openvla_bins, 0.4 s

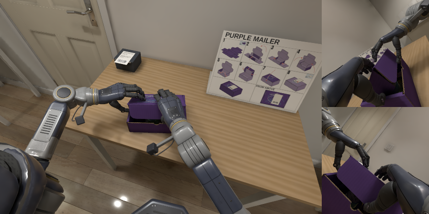R -2 4 600, -23 -3 97, -25 -96 -9, 81, tips 15 -2 124, 21 94 126, 4 94 125, -13 94 122, -28 96 106. L -105 -11 626, 63 35 69, -74 54 40, 73, tips 16 -5 122, 21 -93 125, 4 -92 125, -12 -93 121, -28 -94 107. Base. Head 12 52. Camera 1385, 0 -62 -79

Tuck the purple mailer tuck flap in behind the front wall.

128 132 128 128 128 128 207 128 128 128 128 128 128 128 128 128 128 128 128 128 128 128 133 134 130 134 111 172 233 128 132 128 128 132 129 128 130 128 128 132 127 127 132 130 128 128 128 128 128
